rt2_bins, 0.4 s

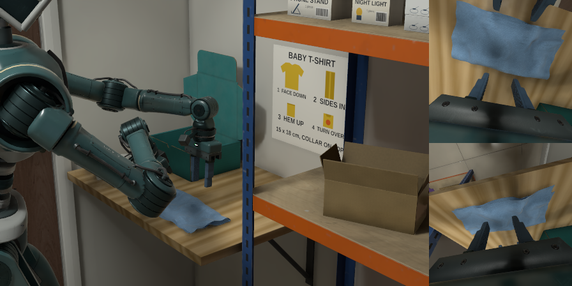R 403 36 77, 39 12 -91, -31 95 0, 50. L 524 79 79, -7 -3 -100, -32 95 0, 50. Base. Camera -34 -1539 754, 33 89 -31, 94 -35 -1

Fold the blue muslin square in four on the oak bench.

0 130 131 106 128 128 128 140 121 127 104 128 128 128 140 128 128 128
